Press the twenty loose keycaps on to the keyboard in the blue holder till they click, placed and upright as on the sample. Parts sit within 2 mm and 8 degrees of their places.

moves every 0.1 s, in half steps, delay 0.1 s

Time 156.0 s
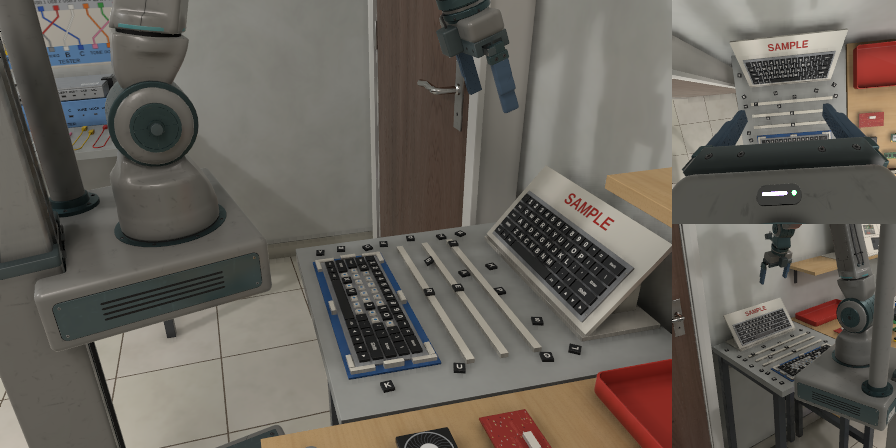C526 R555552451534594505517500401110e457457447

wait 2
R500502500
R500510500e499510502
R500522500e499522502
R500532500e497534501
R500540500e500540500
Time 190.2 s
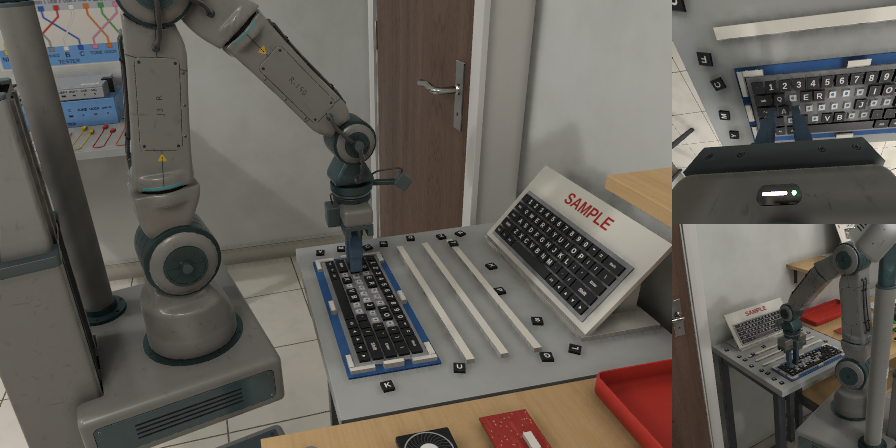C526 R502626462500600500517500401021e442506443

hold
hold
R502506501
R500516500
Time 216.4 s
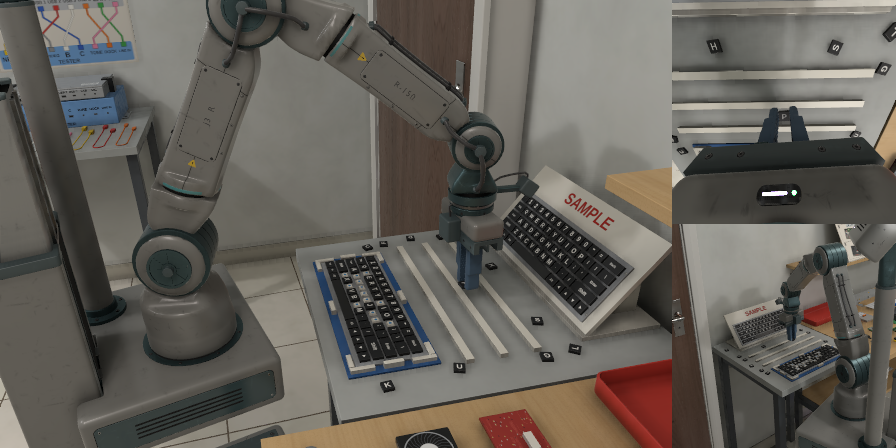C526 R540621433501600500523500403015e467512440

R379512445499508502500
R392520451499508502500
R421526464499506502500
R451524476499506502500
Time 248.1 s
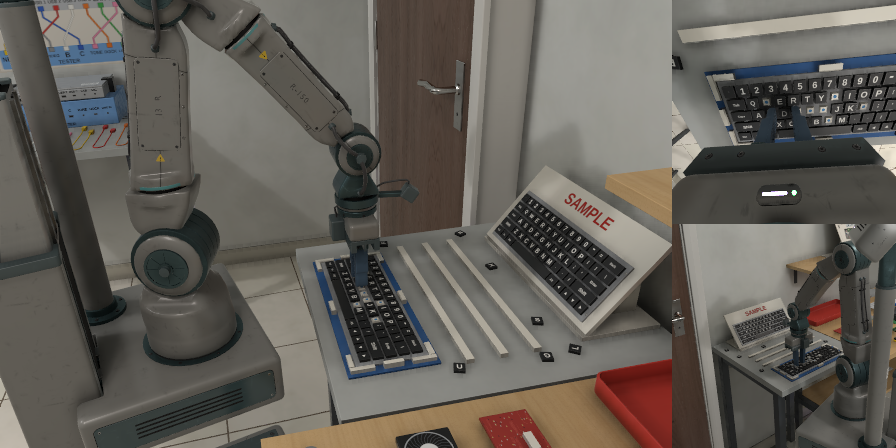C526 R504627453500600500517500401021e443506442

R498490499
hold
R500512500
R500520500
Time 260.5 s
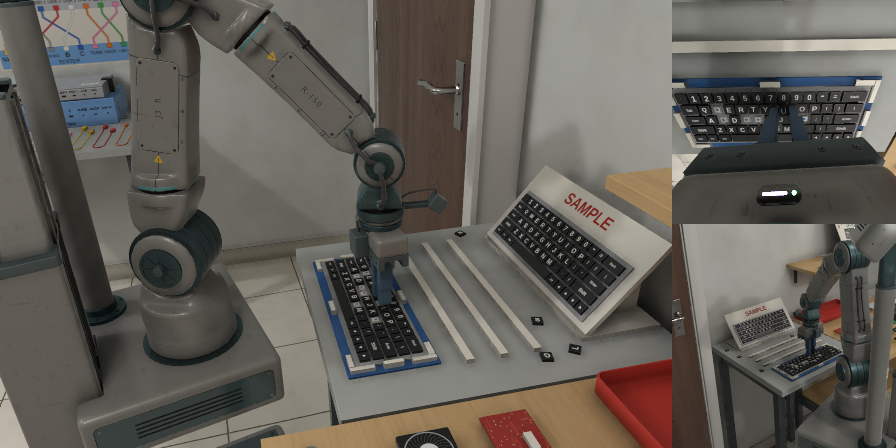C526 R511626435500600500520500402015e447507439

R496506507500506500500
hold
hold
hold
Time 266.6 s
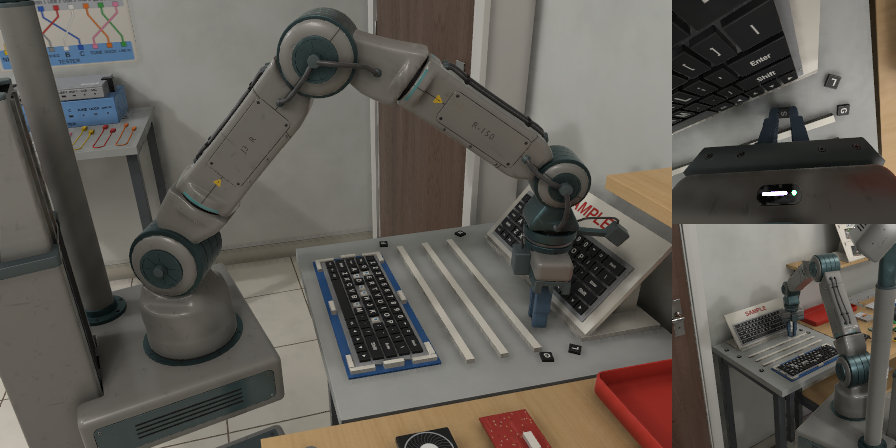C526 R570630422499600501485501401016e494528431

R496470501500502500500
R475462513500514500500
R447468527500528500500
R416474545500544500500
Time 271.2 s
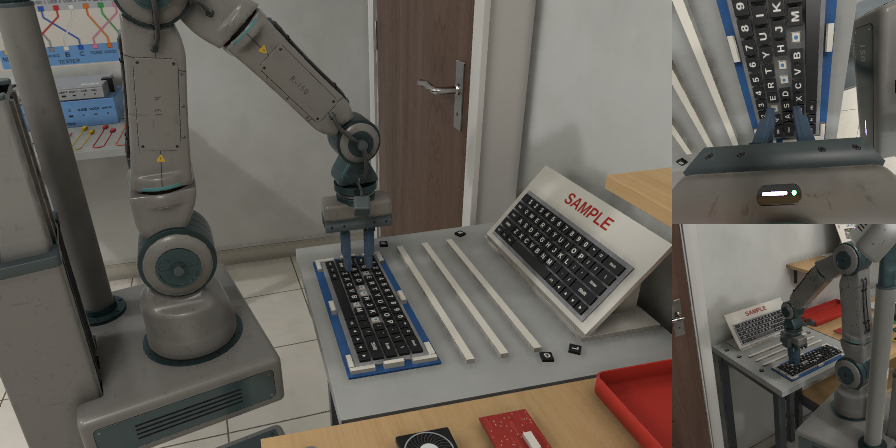C526 R506623462499600499401499486025e443507443

R547490603502520501500
R549500610502520501500
R546510601500518500500
R533518574501512498500
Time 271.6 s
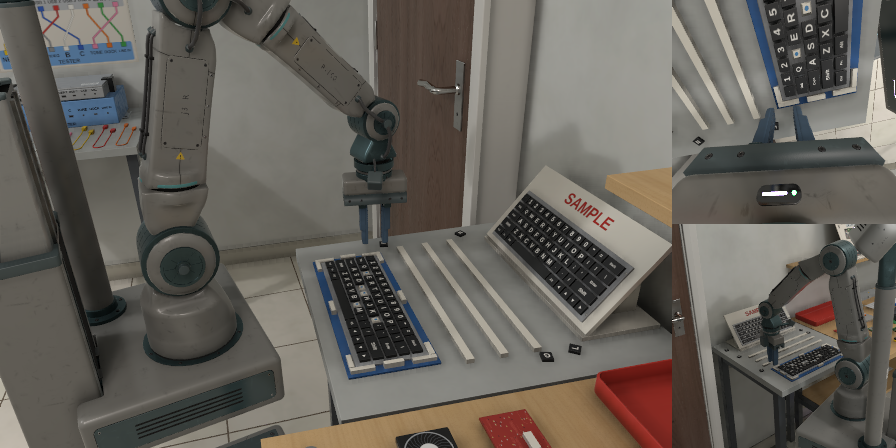C526 R514623480499600500400499498025e452508448

R521520547501508498500
R508512519
R505504506
hold
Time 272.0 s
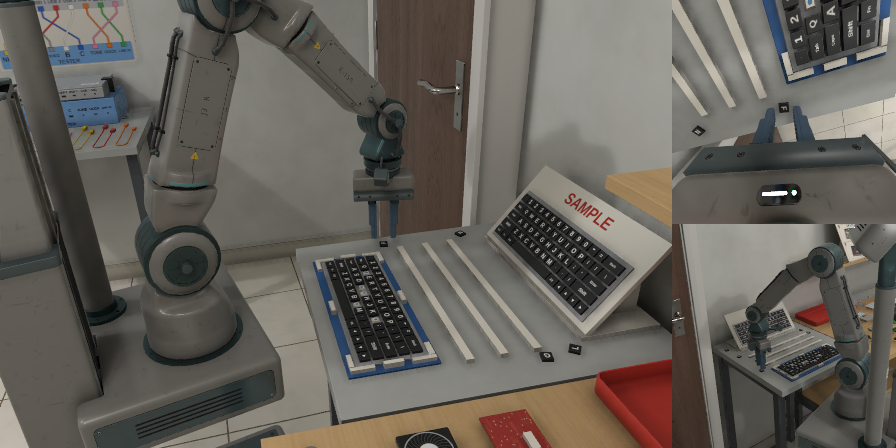C526 R518626489500600499400500503025e460511454

hold
hold
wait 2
R501514498
R501524498502500501500
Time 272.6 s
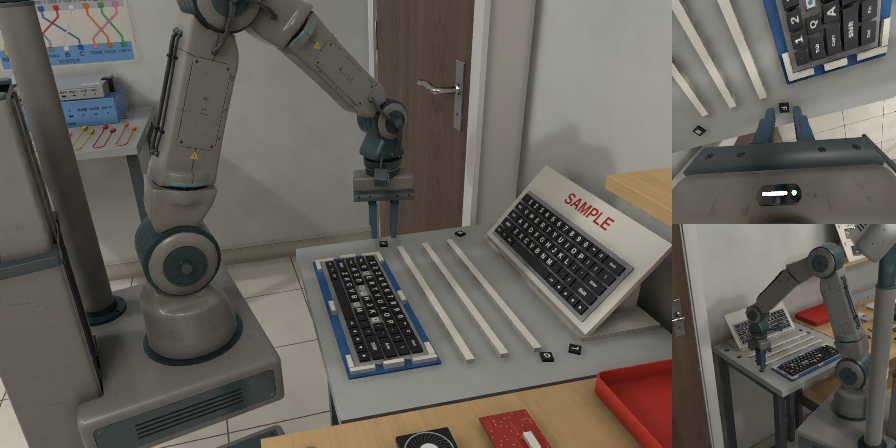C526 R518626489500600500400500503025e460511454

R500524500
R500514500
R500508500
hold
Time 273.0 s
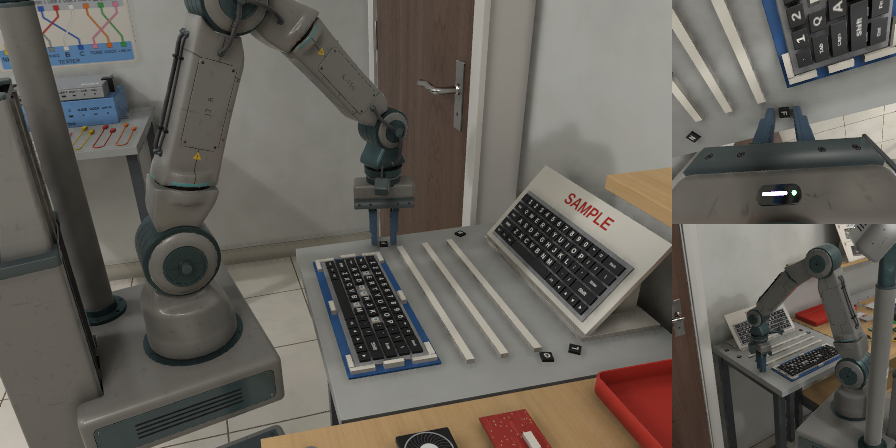C526 R518630489499600500400499503025e463512455

hold
R500498500500500500486
hold
hold
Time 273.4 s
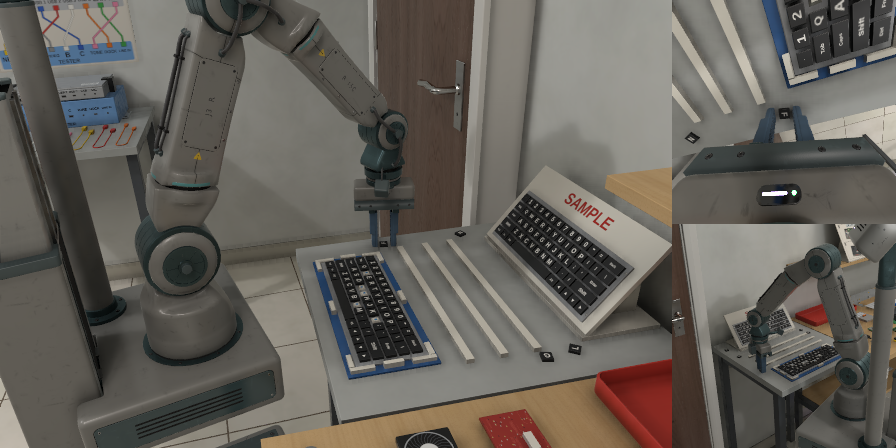C526 R518630489499600500400499503015e463512455

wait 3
R500486500
R499472497500496500500
R497468491500478500500
R493476481500456500500
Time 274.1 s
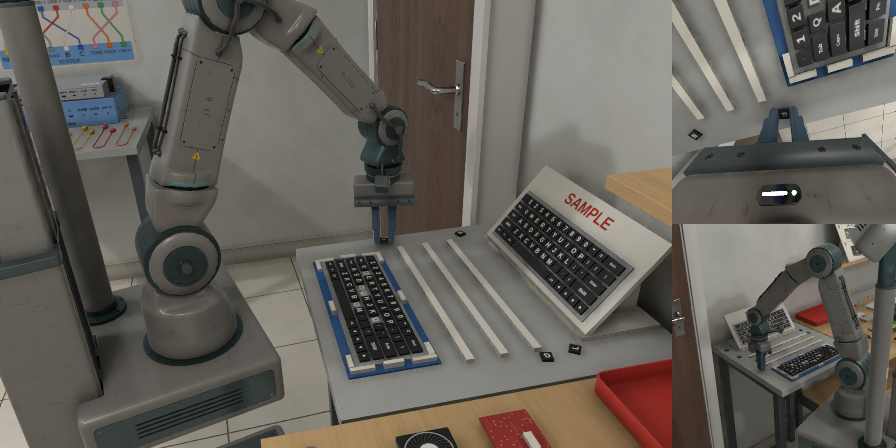C526 R518626488500600500400500501016e460511453

R493482470500432500500
R489484463500414500500
R486488458500404500500
R486492458498402499500
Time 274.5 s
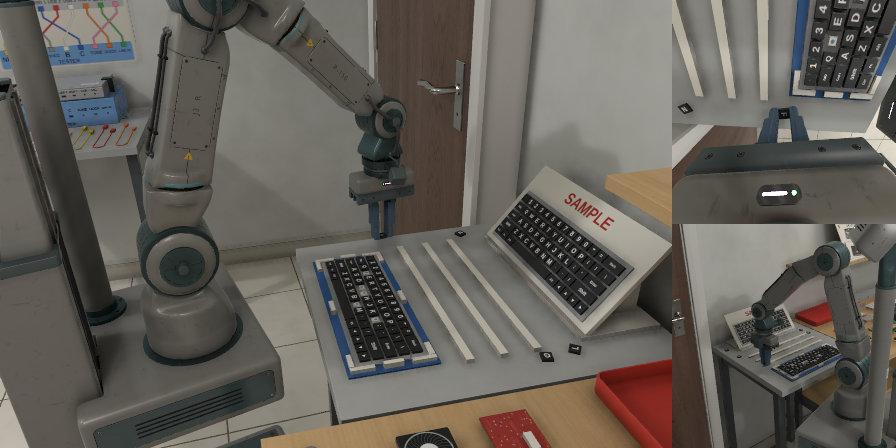C526 R516623482499600501412500452016e455509449

R486494458498402499500
R488494458500400500500
R486496458500400500500
R486496458500402500500
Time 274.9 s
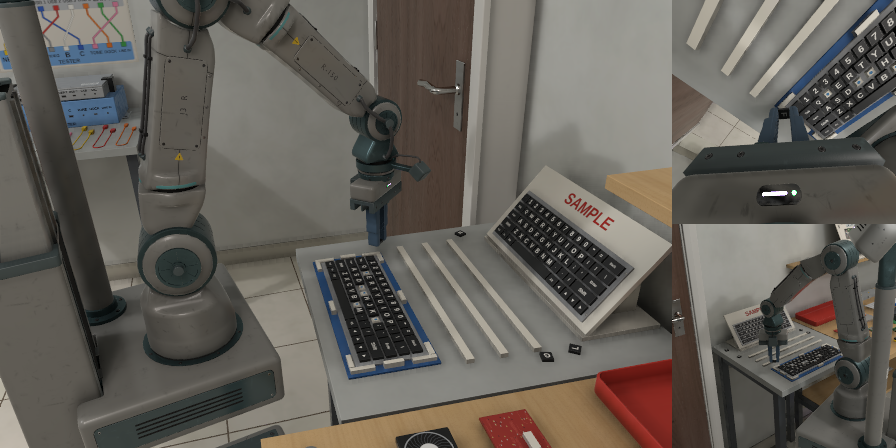C526 R513621474499600500463500407016e450508446

R486498460498402499500
R488500458500402500500
R488502458500400500500
R486504458500402500500
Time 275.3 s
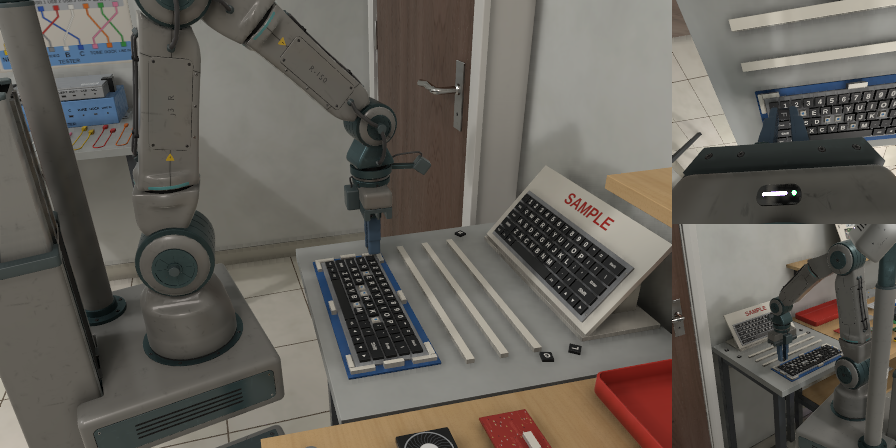C526 R511621466500600500522500402016e446507444

R486504458498402499500
R486506458498402499500
R488508458498400499500
R487510460500402500500
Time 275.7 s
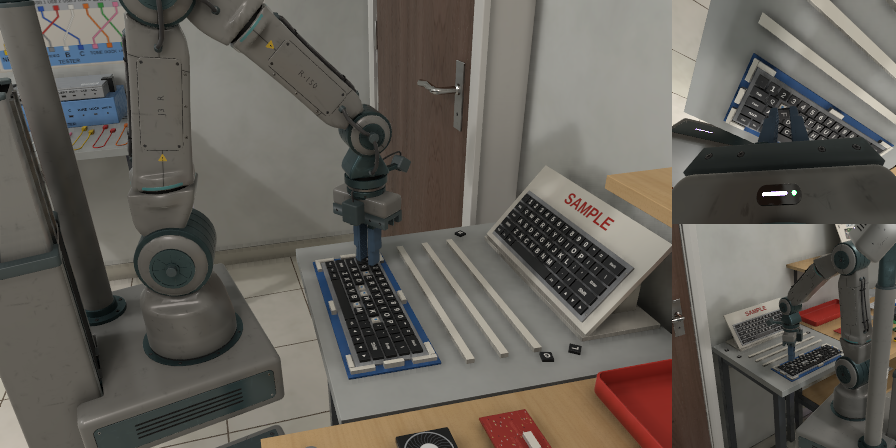C526 R508622457499600500584500446016e442506442

R487512462500406500500
R488514465500416500500
R492514472498438499500
R495514484498462499500
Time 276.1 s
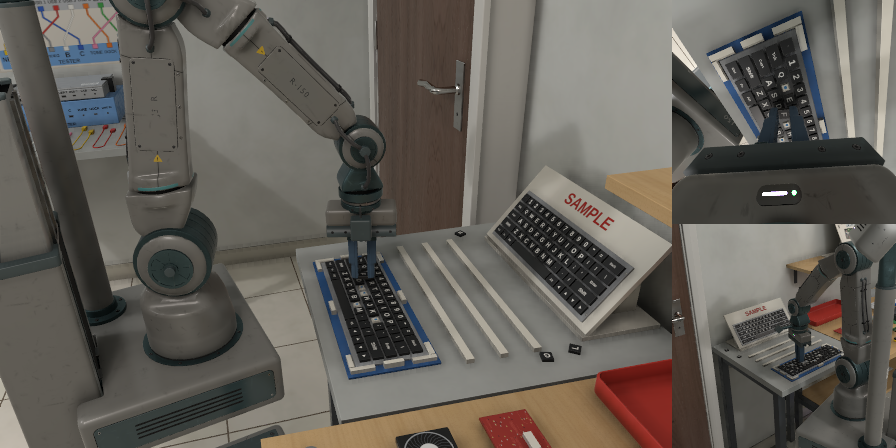C526 R505625449500600500600500505016e441506441

R498510493500482500500
hold
hold
hold
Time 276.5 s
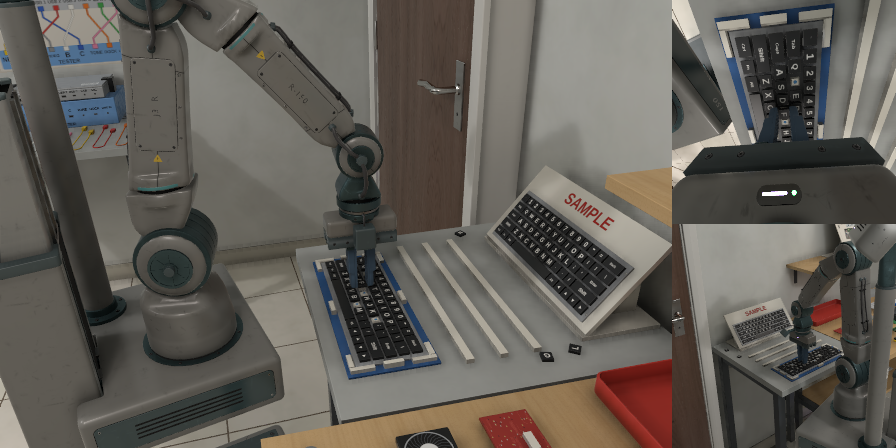C526 R505626448500600500599500517016e442506441

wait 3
R498502499
R498504499500498500500
R499504497
R501502498500500500510
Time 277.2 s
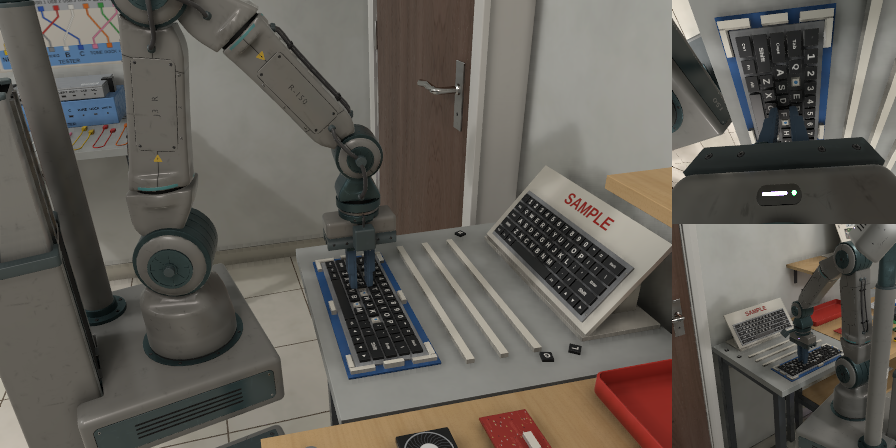C526 R505627448500600500598500517016e442506441

R500500500500500500506
hold
R500494500500500500500
R501490498500500500486
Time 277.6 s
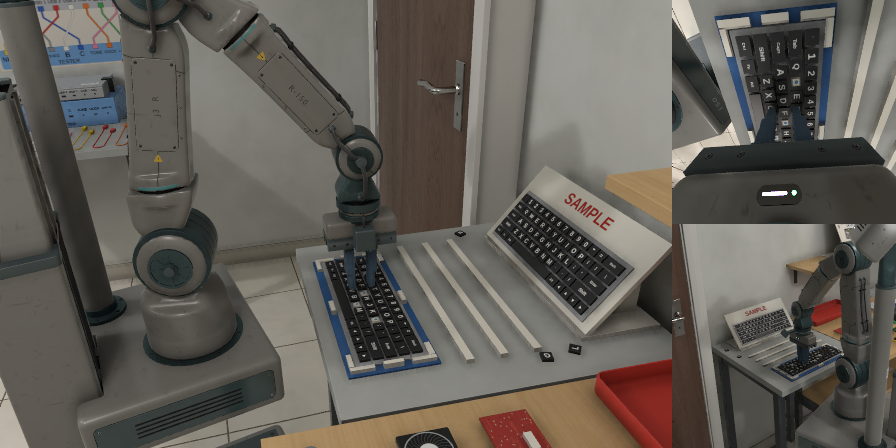C526 R505627448500600500598500517022e442506441

R501490498
R500498500
R500512500
R500522500
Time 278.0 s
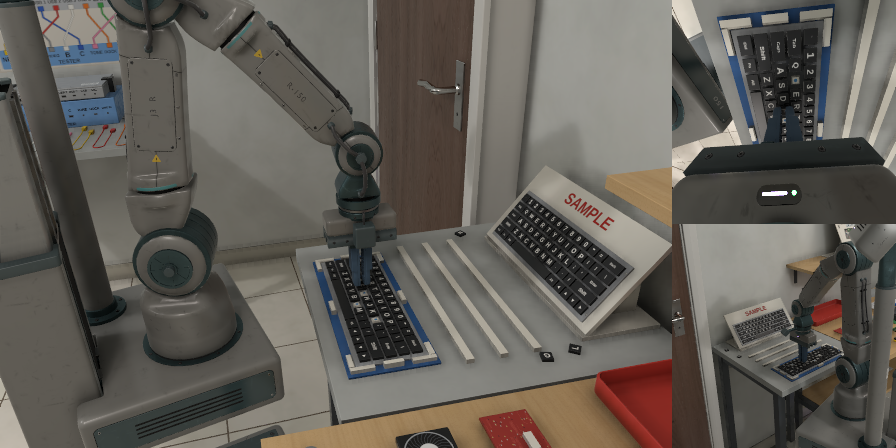C526 R505626448500600500598500517005e442506441

R500518500
hold
hold
R500496500
R503484503500504500520
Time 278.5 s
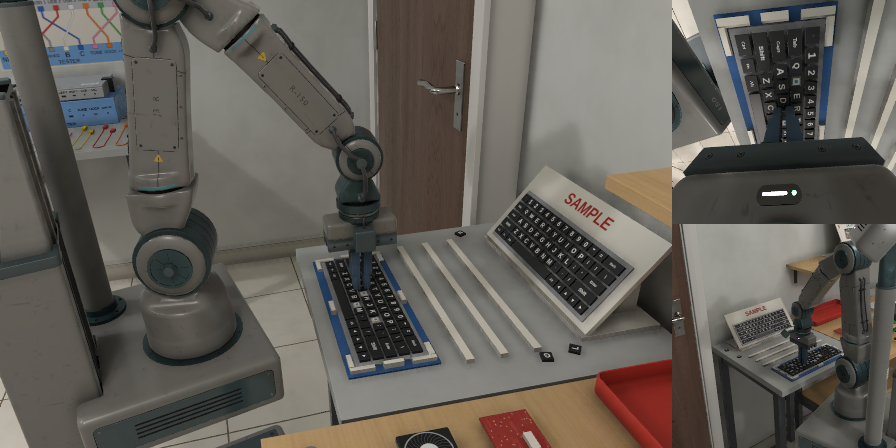C526 R505627448500600500598500517005e443506441

R519476519500514500500
R540474538500526500500
R567480561500540500500
R583484575500550500500
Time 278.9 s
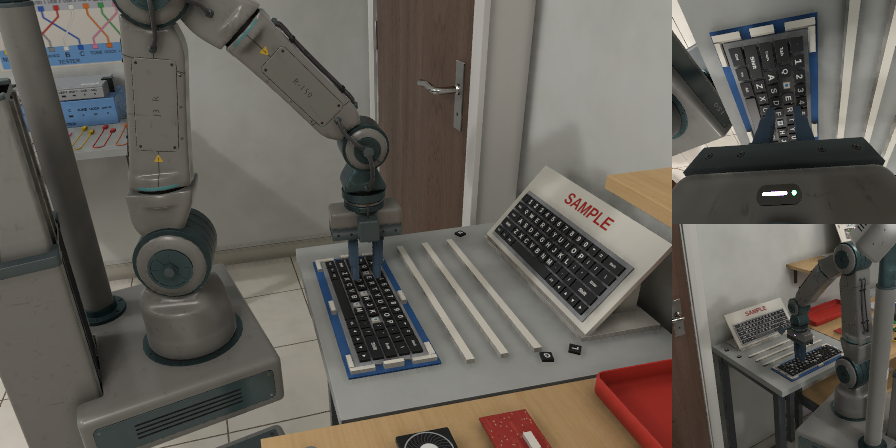C526 R510623453499600500600501505025e446507442

R591490584500556500500
R591494584500558500500e586520521
R588496585501558498500
R591500584503558499500
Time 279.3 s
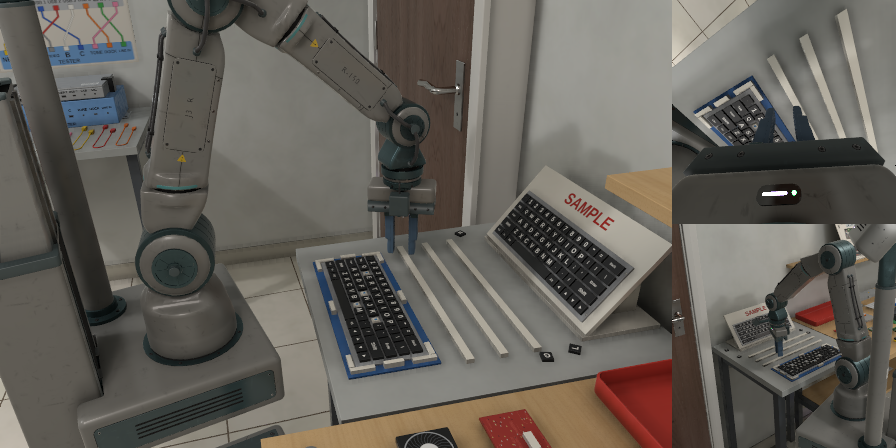C526 R528621469499600499594501466025e464511447

R591504584503558499500
R589508583500558500500
R586512580500554500500
R578516571501548498500
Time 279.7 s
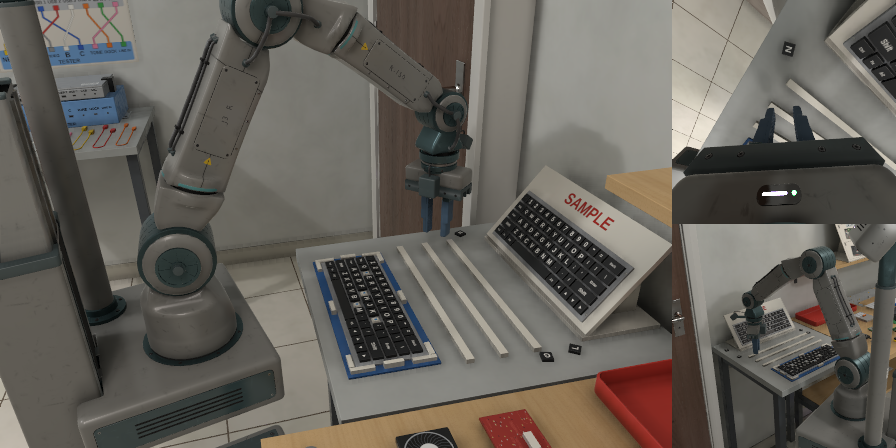C526 R546622486499600499573500432025e480520457

R557518552501536498500
R534518532501522498500
R515512513501510498500
R505504504
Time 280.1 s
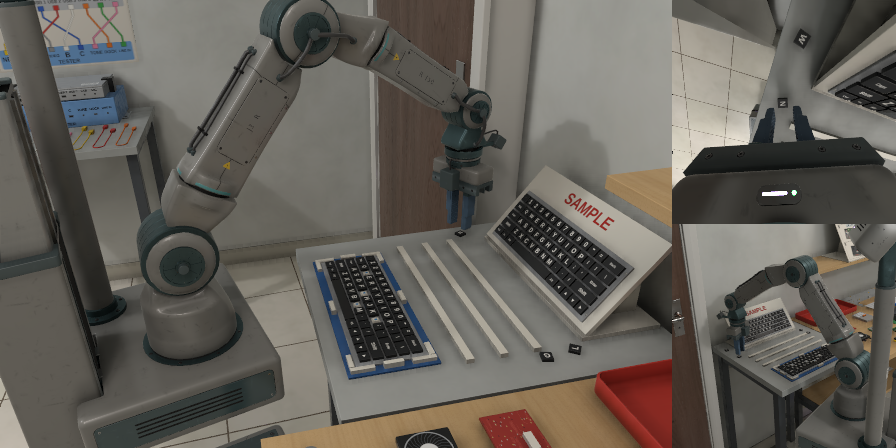C526 R557625496499600499556500417025e487526463

hold
hold
R501500498
hold
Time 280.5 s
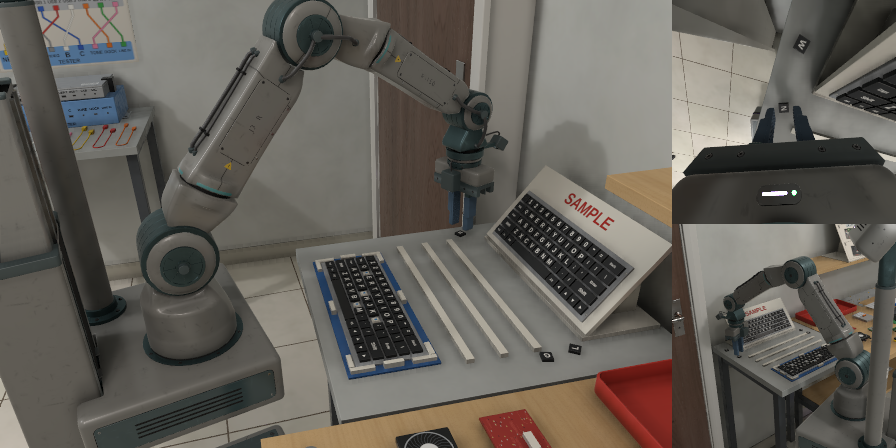C526 R557626496500600500556500417025e487525463

hold
hold
R500514500502502501500
R499524502
R499526502
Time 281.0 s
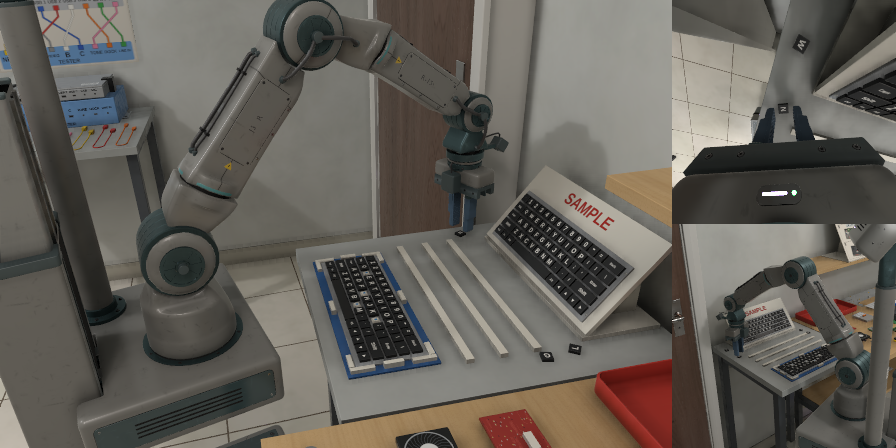C526 R557627496500600500555500417025e487526462

R499514502500500500500
hold
hold
R500500500500500500487
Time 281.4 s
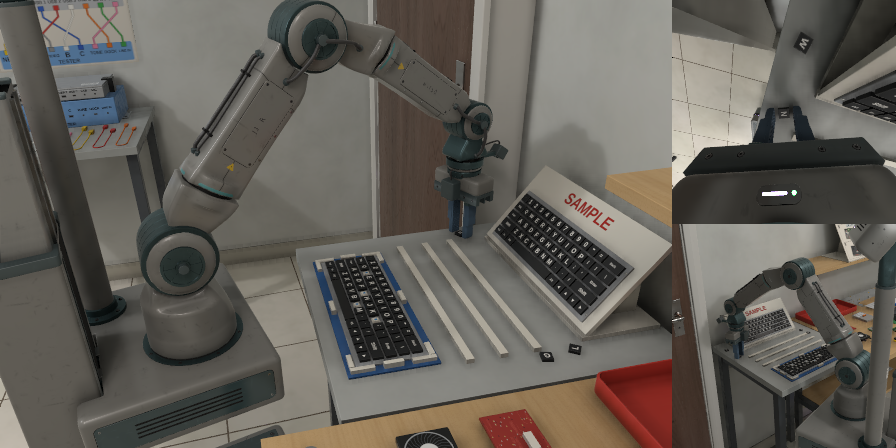C526 R557630496500600500555500417025e489527463

hold
hold
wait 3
R500486500
R497472495500504500500
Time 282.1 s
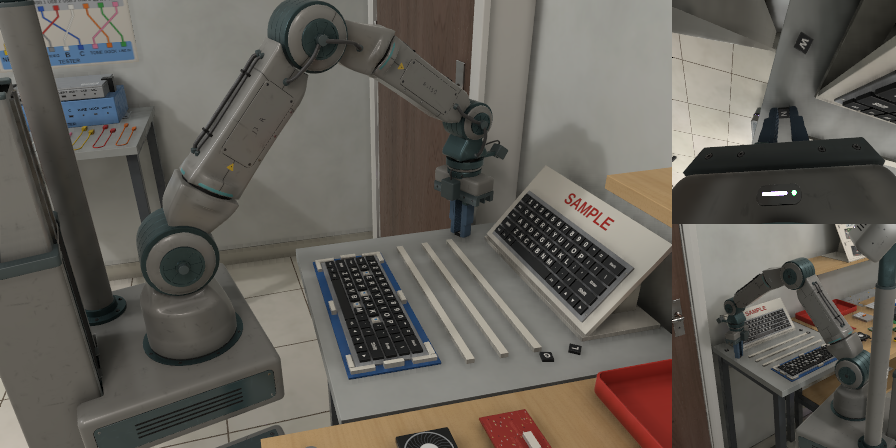C526 R557630496499600500555500417016e489527463

R483464480500518500500
R465468459500538500500
R441474435499560502500
R427480420499576502500
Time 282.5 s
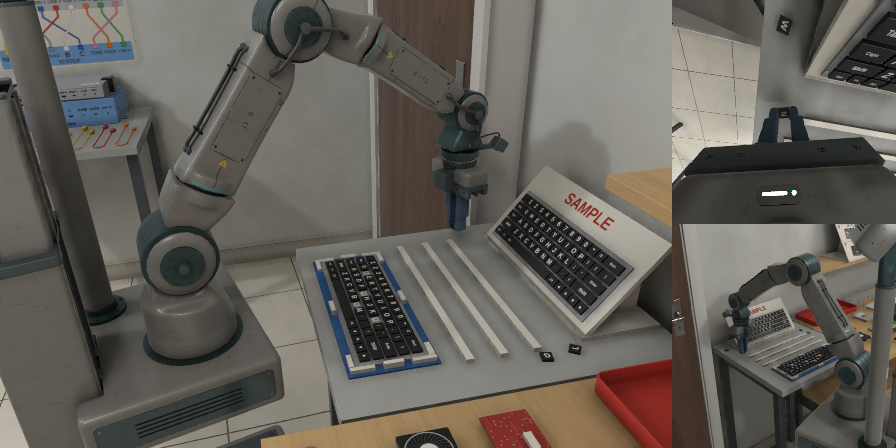C526 R551623488500600500534500406016e480520459

R419486411499582502500
R420490409499584502500
R420494409499584502500
R420496409497584501500
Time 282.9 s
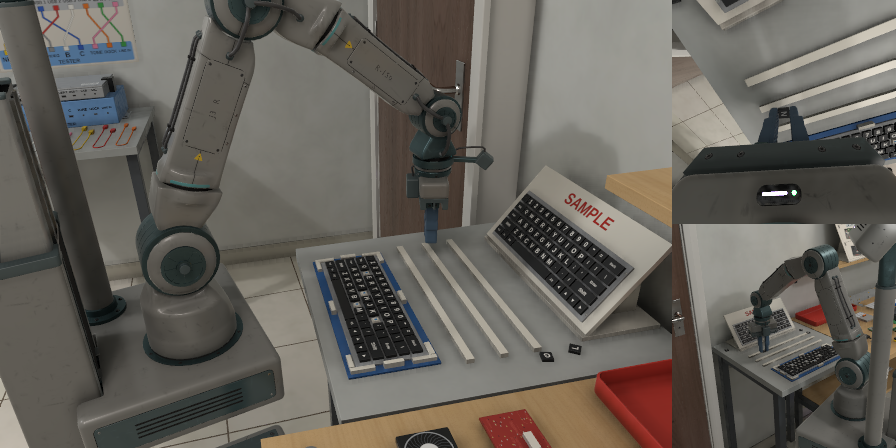C526 R536621473499600501483501402016e468513454

R419500411498584499500
R419504411498584499500
R420508409499584502500
R422510410499584502500
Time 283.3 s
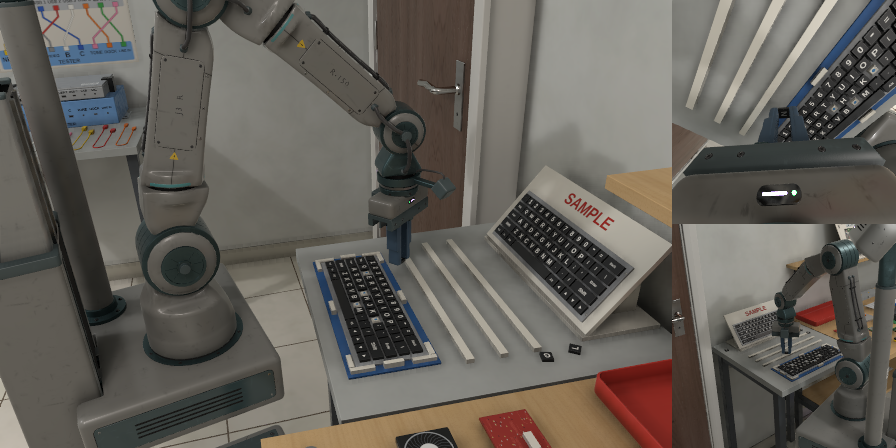C526 R518621452500600500425500433016e450507444

R424514415499580502500
R432518424500570500500
R451520444500552500500
R469518465497532501500
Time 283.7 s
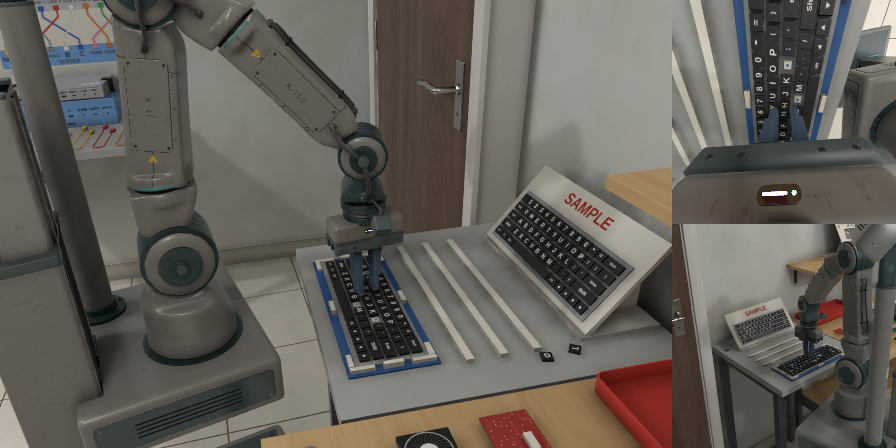C526 R504625437500600501403500477016e440506439

R486512485497516501500
hold
hold
hold
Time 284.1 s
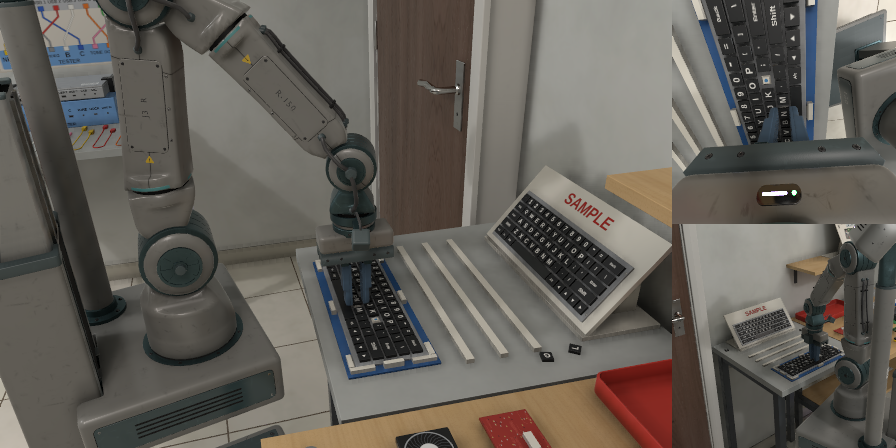C526 R502626435500600500401500483016e439506439

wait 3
R500502500
R500506500
hold
R500502500500500500510
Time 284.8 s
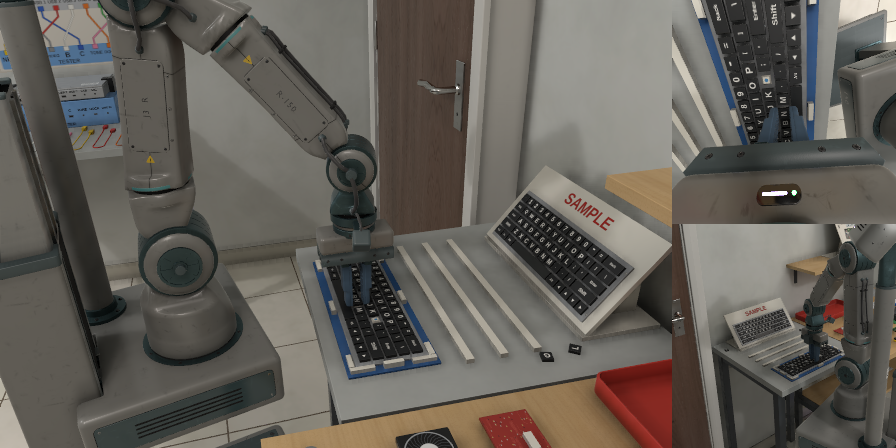C526 R502627436500600500401500483016e440506439

R500500500500500500506
hold
hold
R500498500
R500492500
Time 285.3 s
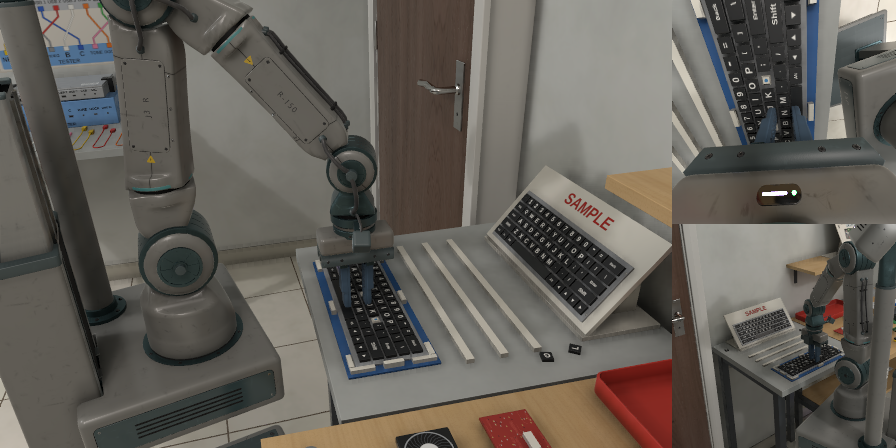C526 R502627436500600500401500483022e440506439

R500488500
hold
hold
R500500500
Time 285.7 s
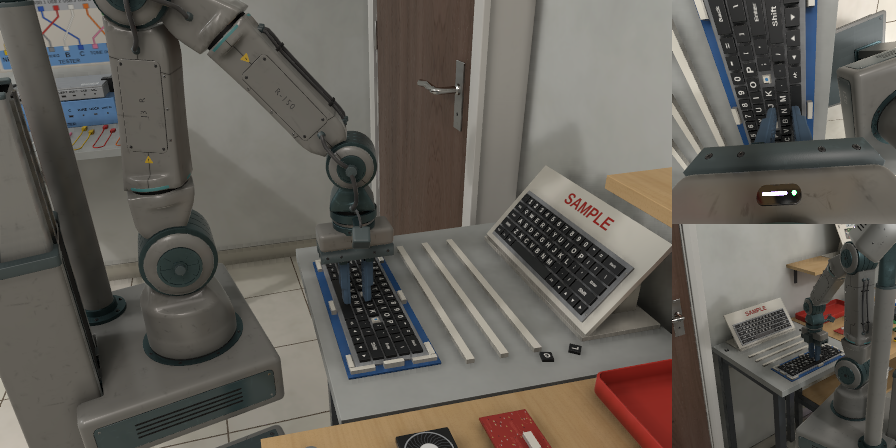C526 R502626436500600500401500483022e439506438

R500500500500500500486
hold
hold
hold
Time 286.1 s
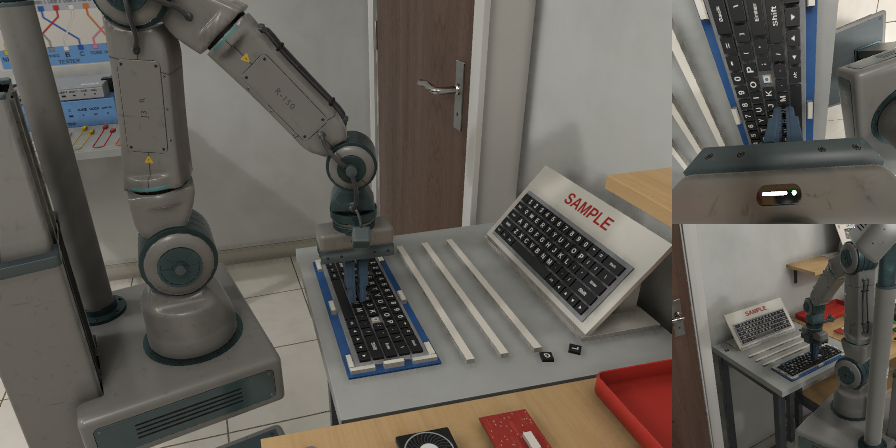C526 R502626436500600500401500483005e439506438

R501506498
R501516498
R500520500
hold
hold
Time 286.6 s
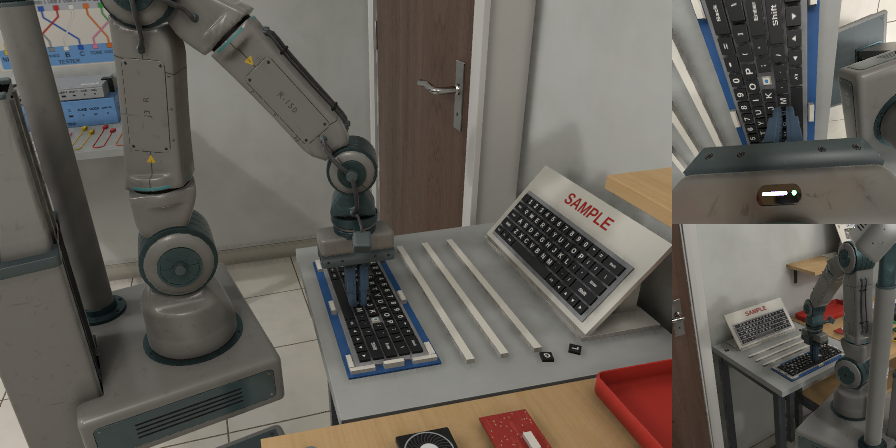C526 R502627435500600500401500483005e441506439

R497496501
R503484499500500500518
R525474487500502500500
R551474472498506499500
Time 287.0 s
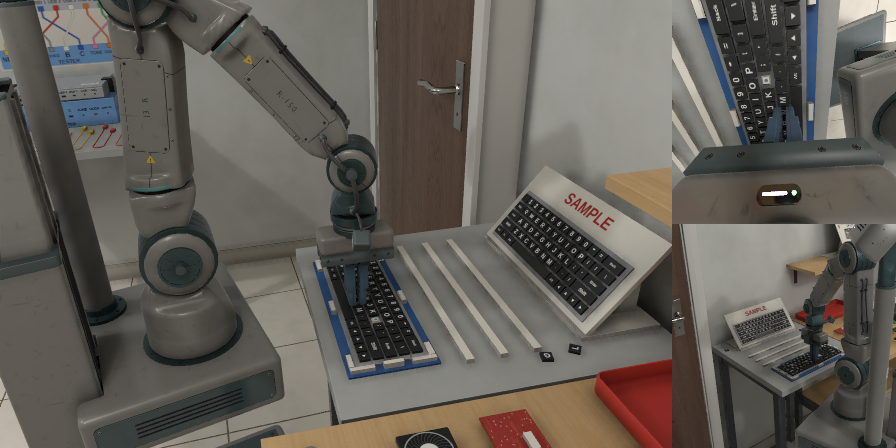C526 R503625435500600500401500483022e440506439

R581480457496510501500
R601486446496512501500
R611490441496512501500
R612494439494514498500
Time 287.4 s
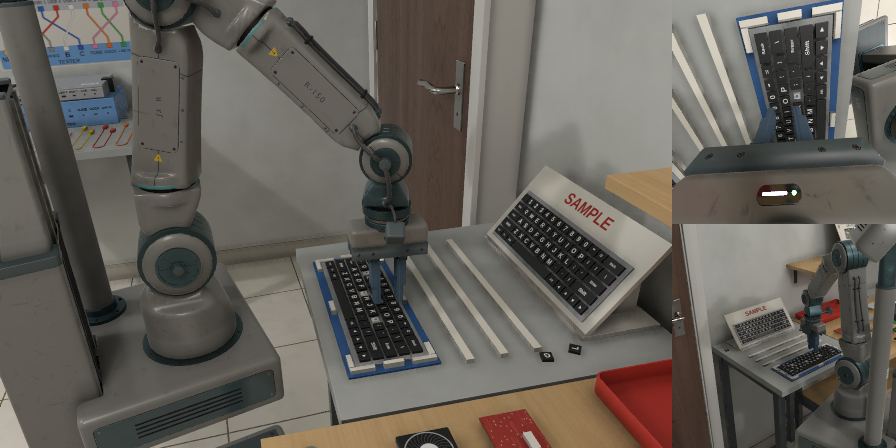C526 R517622428499600498401499489023e450507441

R612496439494514498500
R614500440494512498500
R614504440494512498500
R609506440494514498500
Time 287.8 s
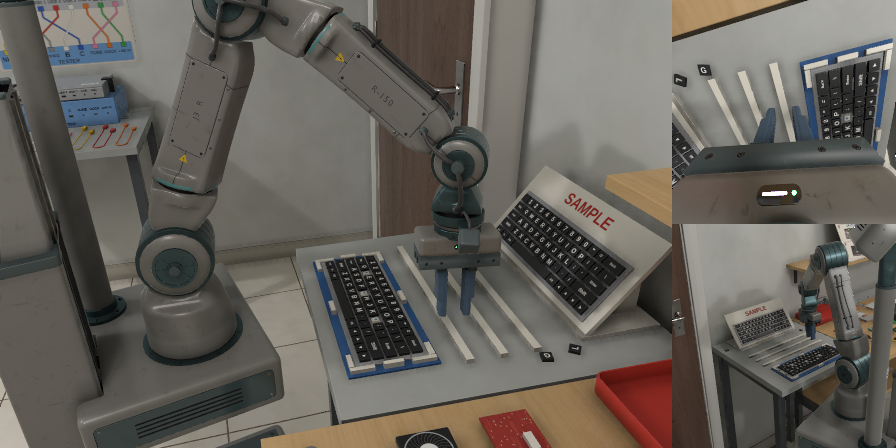C526 R542621414499600494400499499023e476516443

R604512443494512498500
R596516449494510498500
R571520462496508499500
R543518476498506499500
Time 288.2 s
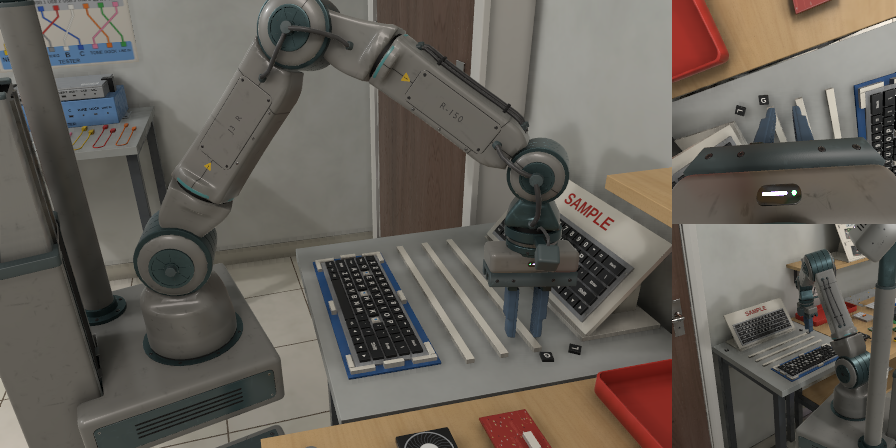C526 R561623404498600491400499507023e490524441

R518510489
hold
R500500500499500497500
hold
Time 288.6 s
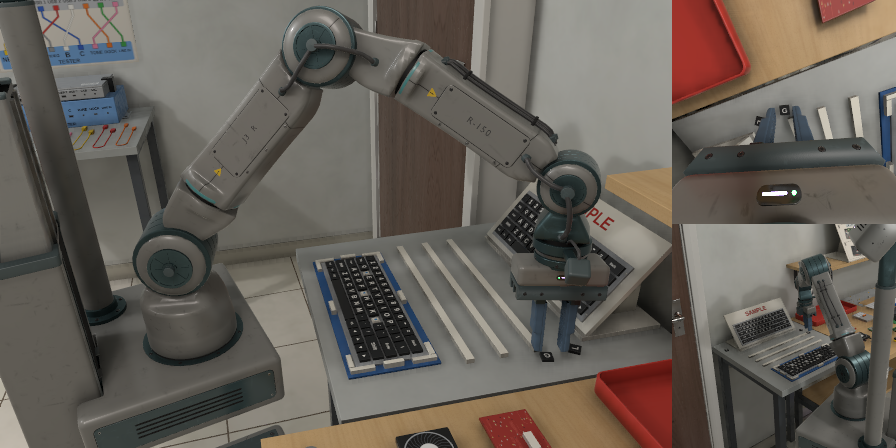C526 R566625400498599490400499509023e496529440

hold
hold
hold
R500514500
R501526498
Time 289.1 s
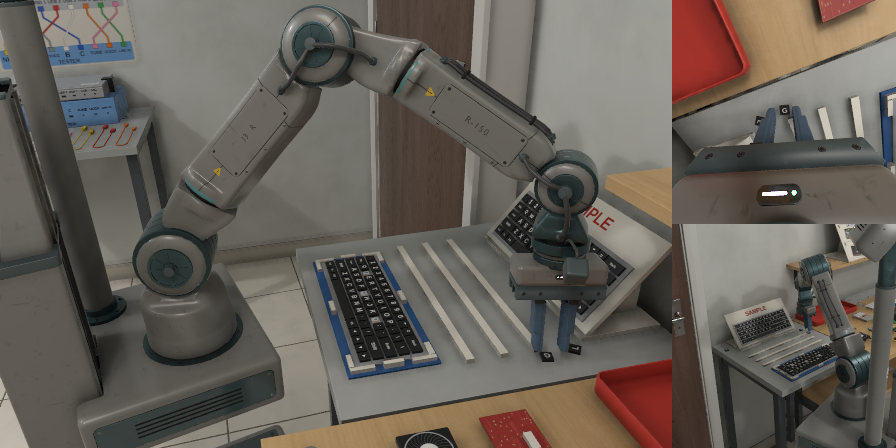C526 R567625400499599489400500509023e495529440

R499526497
R499514497
R500506500
hold
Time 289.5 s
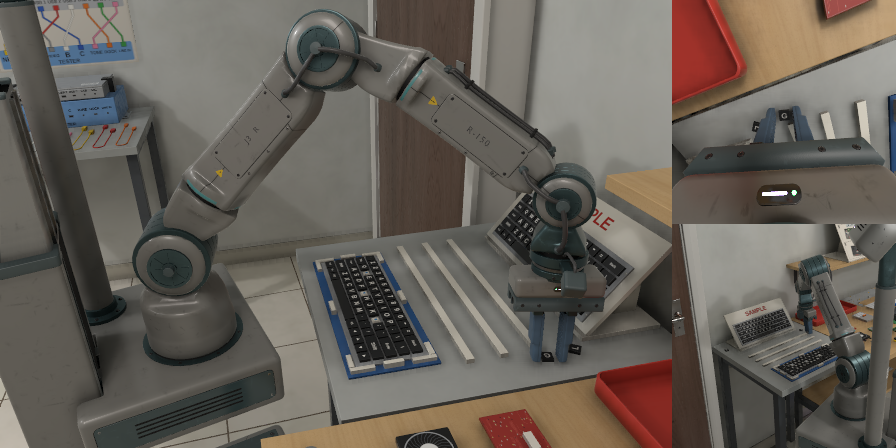C526 R566630400499599490400500509023e497530440

hold
R499498502500500500488
hold
R500500500
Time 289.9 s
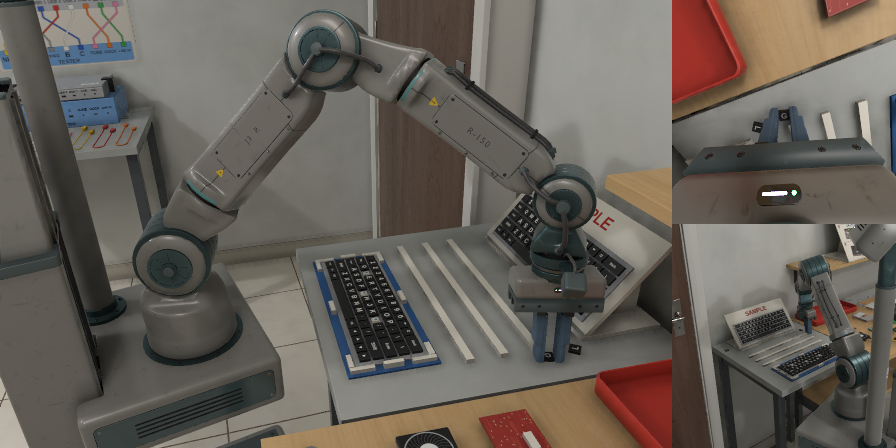C526 R566630400499599490400500509015e497530440

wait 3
R499484502
R496470505500498500500
R477462520502480501500
R451468535503458503500
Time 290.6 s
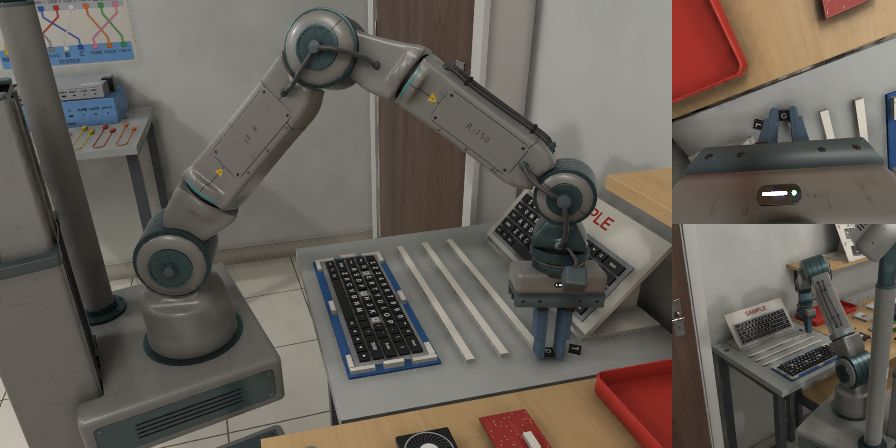C526 R566626401499599490400500508015e494527441

R424472554505436506500
R407478567506420508500
R397486574506410508500
R395492574504408508500
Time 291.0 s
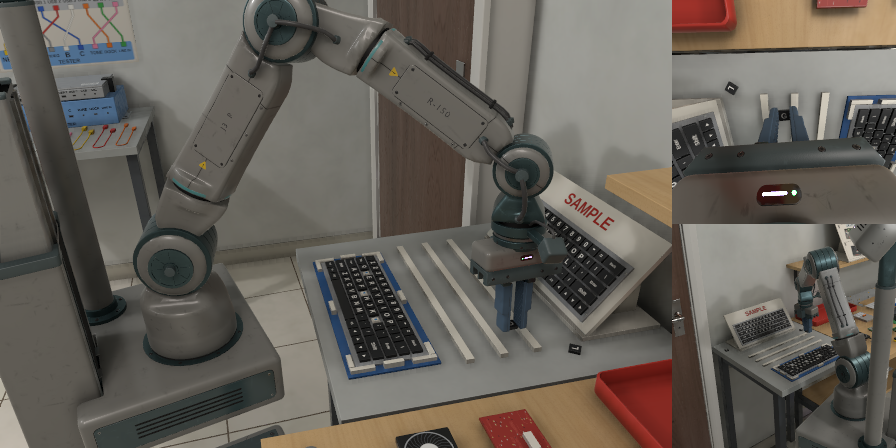C526 R553622410500600492405497469015e481519441

R395496574505408506500
R394500575505408506500
R394504575506408506500
R397510574505410504500
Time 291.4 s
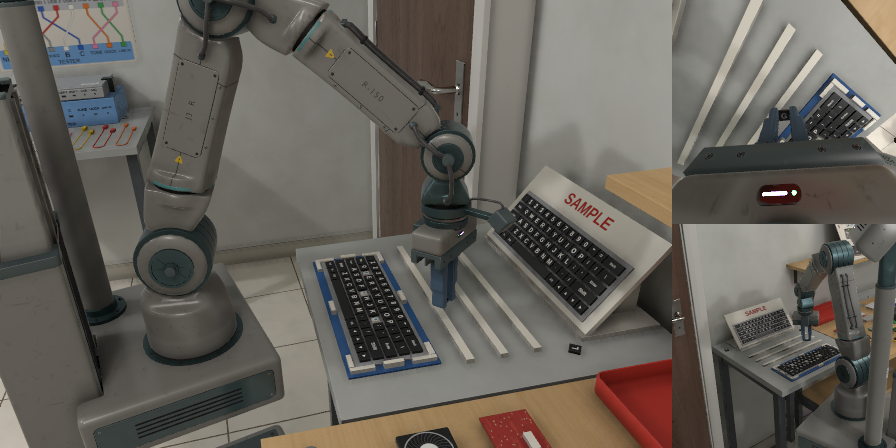C526 R532621425500600495443496418015e462510441

R402516570505414504500
R411520562506422502500
R435520546504442501500
R457520528502464501500
